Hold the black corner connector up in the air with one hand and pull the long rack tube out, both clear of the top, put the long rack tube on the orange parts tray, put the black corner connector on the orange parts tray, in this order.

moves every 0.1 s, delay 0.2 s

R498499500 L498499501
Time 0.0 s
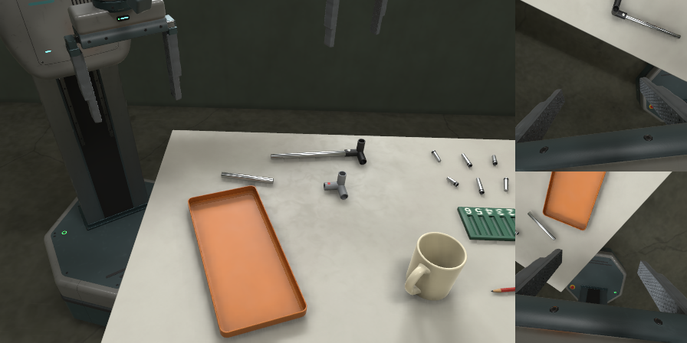C541 R450601407500600500414500449128e372545375 L558610496500600500414500449128e532548577

hold
L499500502500499500500
L500501503500498500500
R499499501 L501503505499496501500
L502505507499494502500
L503507509499492503500
L504509511499490503500e501514506
L504512511499489504500e501517507
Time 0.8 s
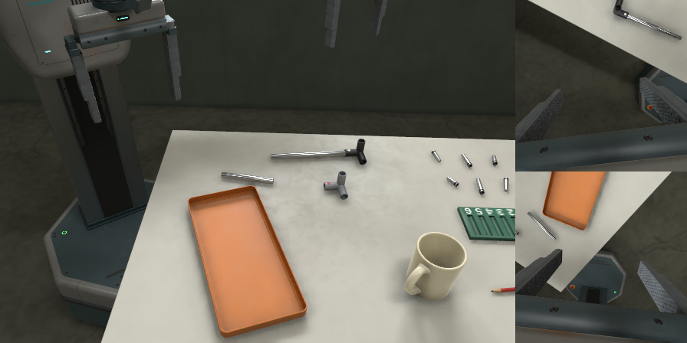C541 R450601407500600500414500449128e372545375 L558611497499600499416499446128e532551578

L504515511498487505500e501520508
L503518510498486506500e502524507
L503520509499486506500e503527505
L501522507500486507500e505533502
L500524504500485507500e506535499
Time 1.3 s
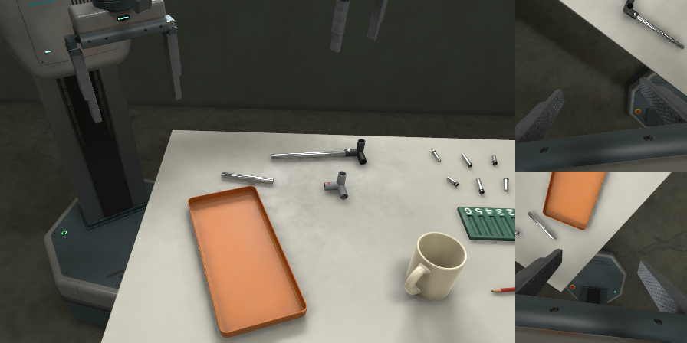C541 R450601407500600500414500449128e372545375 L560616500493600496425492434128e533558581

L498526500500485508500e507537496
L497527496500486508500e509539493
L495527492501487508500
L494527487502488508500
L493525482503489508500e512541478
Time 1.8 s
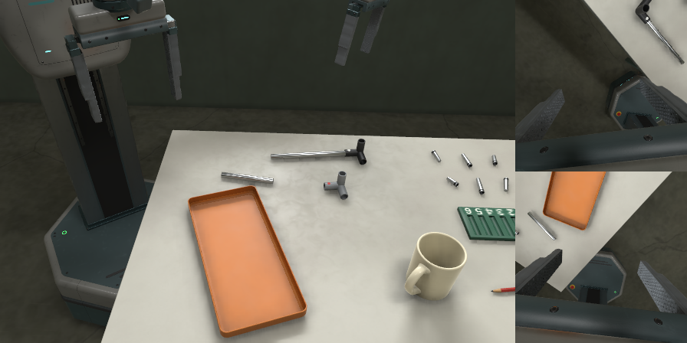C541 R450601407500600500414500449128e372545375 L561626501484598493441485421128e534570582

L492524478503489508500e512538474
L491520475503490507500e512532470
L490518472504492506500e511528469
L490514470504493505500e511525466
L490511469505494504500e511519464
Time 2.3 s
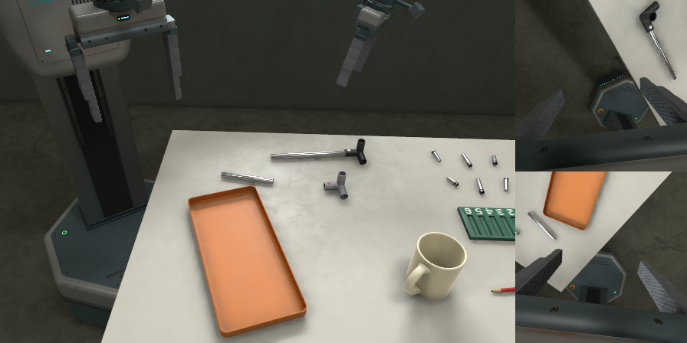C541 R450601407500600500414500449128e372545375 L559636495474596493456482412128e538584574

L490508469505494503500e510516464
L491506470505495502500e510511463
L492503472505496501500e509507464
L492501473505496500500e508504466
L493498475505497500500e507502467
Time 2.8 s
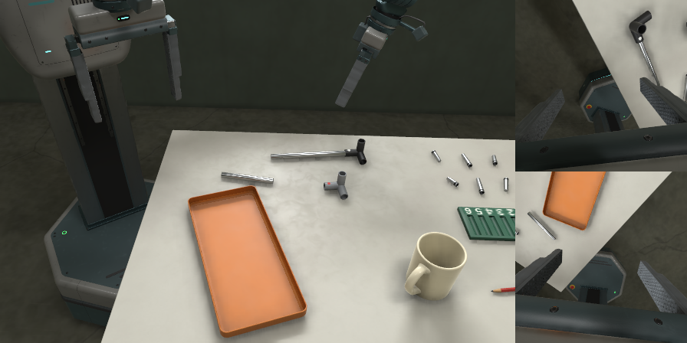C541 R450601407500600500414500449128e372545375 L556641483468595497465485407128e542592561

L493497478505497499500e506500470
L495496481504498499500e505500473
L496496484503498499500e504499477
L496496487502499499500e503500481
L497496491502499499500e502499486
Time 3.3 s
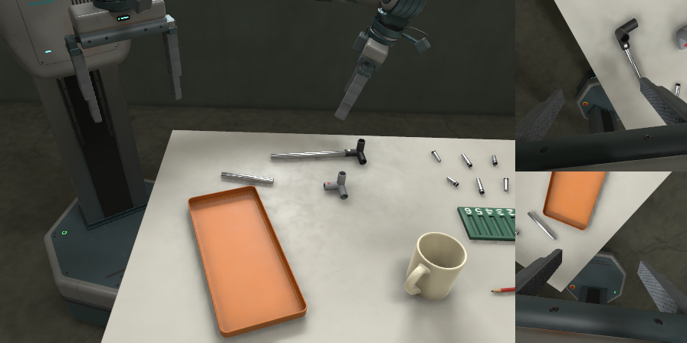C541 R450601407500600500414500449128e372545376 L554642473468595502469492405128e545592550

L497497494
hold
hold
hold
hold
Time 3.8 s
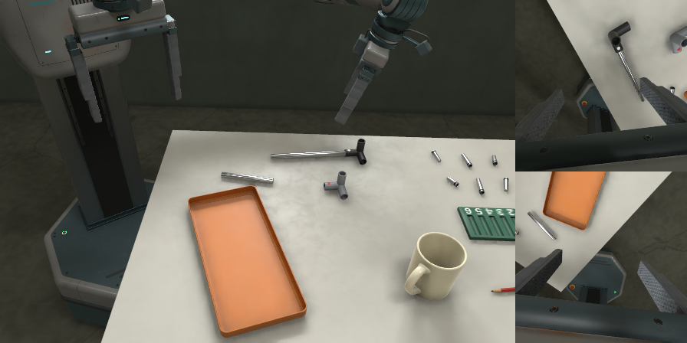C541 R450601407500600500414500449128e372545376 L553641469469595505471495405128e546592545

hold
hold
L498497501
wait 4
R501507504499497500460 L497501496501497501460
R503515508499494499460 L496504492501494502460
